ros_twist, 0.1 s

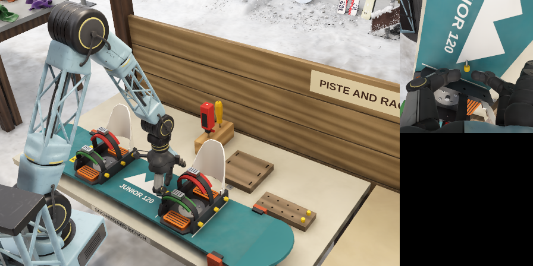R 486 -161 86, -1 0 -100, 99 11 -1, 20, tips 0 -23 158, 30 124 158, 0 20 160, -30 125 157. Base. Camera -652 -810 1239, 75 33 -58, 36 -93 -6

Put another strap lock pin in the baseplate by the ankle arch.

twist: {linear: {x: 0.012, y: -0.008, z: -0.056}, angular: {x: 0.00, y: 0.00, z: 0.18}}
gripper: {position: 0.020}
thumb: {thumb_x: 0.000, thumb_y: 0.000, thumb_z: 0.000}
index: {index_x: 0.000, index_y: 0.000, index_z: 0.000}
middle: {middle_x: 0.000, middle_y: 0.000, middle_z: 0.000}
ring: {ring_x: 0.000, ring_y: 0.000, ring_z: 0.000}
cmd_vel: {linear: {x: 0.000, y: 0.000}, angular: {z: 0.00}}
